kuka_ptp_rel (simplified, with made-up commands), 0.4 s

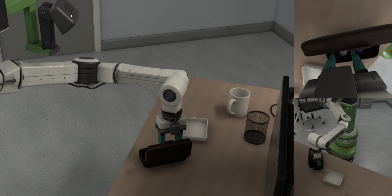R joints -70 75 78 67 -71 -94 50, 816 334 801, 0 0 -100, -69 -72 0, 51. Torso joints 301. Camera 1301 -828 1765, -38 76 -52, 89 46 2

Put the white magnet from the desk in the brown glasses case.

PTP_REL {A1 -1.70, A2 5.32, A3 -2.59, A4 1.98, A5 -4.05, A6 -5.10, A7 -0.15}
SET_torso({t1 2.0})
